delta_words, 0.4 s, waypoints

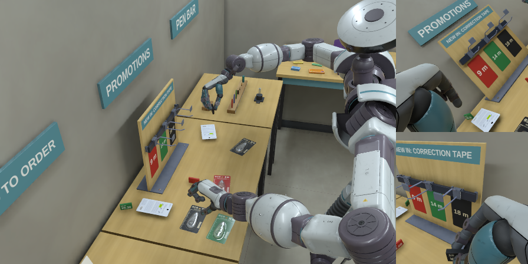R 38 948 1619, -4 84 -53, -100 -1 6, 5, tips 21 44 153, 34 66 155, 9 72 154. L -39 1015 1015, -49 83 28, 57 54 -62, 40, tips 21 -16 153, 22 -100 154, 9 -54 93. Base. Camera 1183, -2 56 83, 100 4 0

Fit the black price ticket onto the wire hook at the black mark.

R left 61 up 80 near 47 cw 7 close 5t502506499i499496498m500498499 L right 0t500500500i500500500m500500500 B500500500
